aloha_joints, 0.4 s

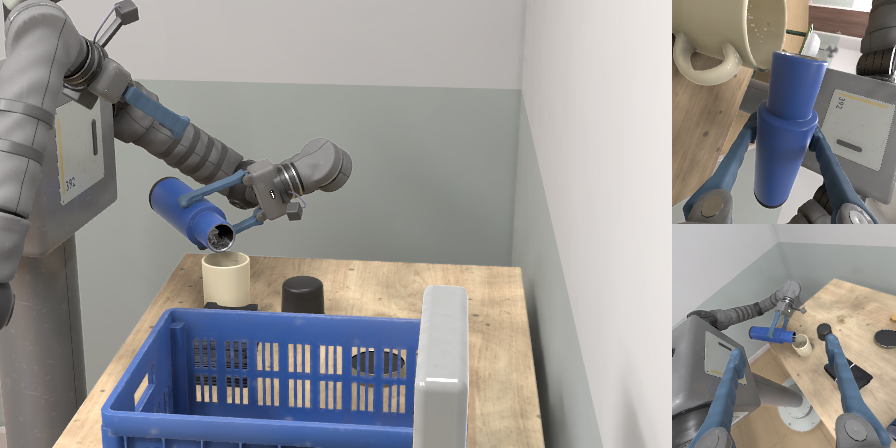R joints 54 60 9 131 -86 111 -16, 300 -206 1298, 20 83 -53, 89 -38 -27, 124. L joints 42 33 -43 110 -98 133 -24, 275 80 1029, -82 -46 -33, -25 -23 94, 70. Camera 880 -1697 1656, -19 93 -32, 98 20 0
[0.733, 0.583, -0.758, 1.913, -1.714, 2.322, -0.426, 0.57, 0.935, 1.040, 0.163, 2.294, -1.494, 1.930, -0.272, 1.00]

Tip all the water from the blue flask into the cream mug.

[0.748, 0.573, -0.766, 1.903, -1.711, 2.338, -0.386, 0.49, 0.935, 1.040, 0.163, 2.294, -1.494, 1.930, -0.272, 1.00]
